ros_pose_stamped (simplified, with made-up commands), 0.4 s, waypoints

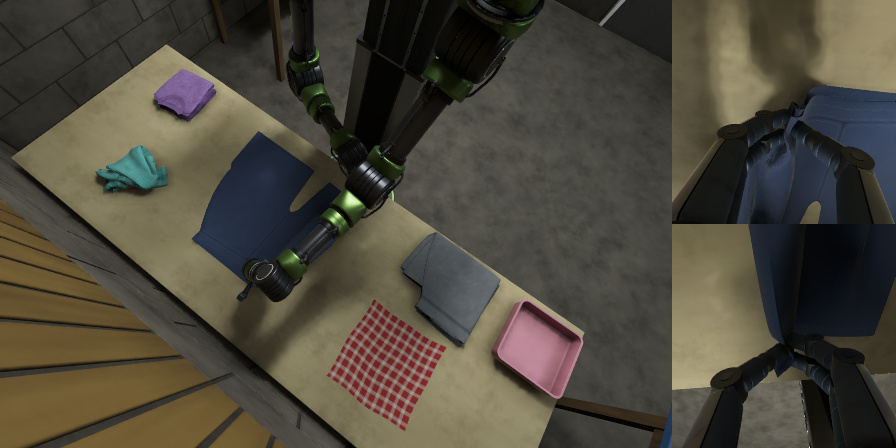R 250 164 92, 0 0 -100, 0 -100 0, 0, tips 0 -4 144, 12 11 146, -12 10 146. L 663 81 93, 0 0 -100, 0 -100 0, 0, tips 0 15 143, 12 -2 147, -12 -2 146. Base. Camera 728 304 1113, -33 -15 -93, -59 80 8
right_pose: {position: {x: 0.2502, y: 0.1643, z: 0.0922}, orientation: {x: 1.000, y: -0.001, z: -0.001, w: 0.000}}
right_gripper: {position: 0.0000}
right_thumb: {thumb_x: 0.0000, thumb_y: -0.0037, thumb_z: 0.1445}
right_index: {index_x: 0.0115, index_y: 0.0107, index_z: 0.1462}
right_middle: {middle_x: -0.0115, middle_y: 0.0104, middle_z: 0.1460}
left_pose: {position: {x: 0.6630, y: 0.0813, z: 0.0928}, orientation: {x: -1.000, y: -0.002, z: -0.002, w: 0.000}}
left_gripper: {position: 0.0001}
left_thumb: {thumb_x: 0.0000, thumb_y: 0.0150, thumb_z: 0.1434}
left_index: {index_x: 0.0115, index_y: -0.0018, index_z: 0.1467}
left_middle: {middle_x: -0.0115, middle_y: -0.0024, middle_z: 0.1459}
base: {forward: 0.0000, left: 0.0000, turn_left: 0.000}

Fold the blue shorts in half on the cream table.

right_pose: {position: {x: 0.2506, y: 0.1187, z: 0.1325}, orientation: {x: 1.000, y: 0.000, z: 0.000, w: 0.019}}
right_thumb: {thumb_x: 0.0000, thumb_y: 0.0183, thumb_z: 0.1315}
right_index: {index_x: 0.0115, index_y: -0.0084, index_z: 0.1369}
right_middle: {middle_x: -0.0115, middle_y: -0.0081, middle_z: 0.1372}
left_pose: {position: {x: 0.6625, y: 0.0546, z: 0.1168}, orientation: {x: -1.000, y: -0.002, z: -0.001, w: -0.001}}
left_gripper: {position: 0.0000}
left_thumb: {thumb_x: 0.0000, thumb_y: -0.0048, thumb_z: 0.1342}
left_index: {index_x: 0.0115, index_y: 0.0161, index_z: 0.1368}
left_middle: {middle_x: -0.0115, middle_y: 0.0148, middle_z: 0.1364}
base: {forward: 0.0001, left: 0.0001, turn_left: 0.000}
